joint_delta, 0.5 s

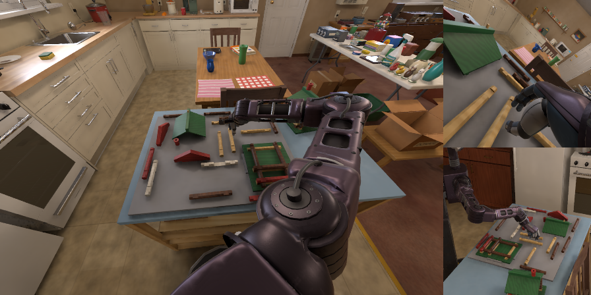R joints 61 88 -78 108 47 -58 73, 435 -457 883, 0 0 -100, 80 -60 0, 25, tips 12 21 104, 20 58 106, 6 58 105, -8 34 56, -18 33 50. Torso joints 639. Base. Head -45 49. Camera 105 -58 1357, 47 -46 -76, -70 -71 0

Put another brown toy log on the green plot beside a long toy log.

R518429524299580551344501t500500500i500499500r500500499l501500500 B500500500
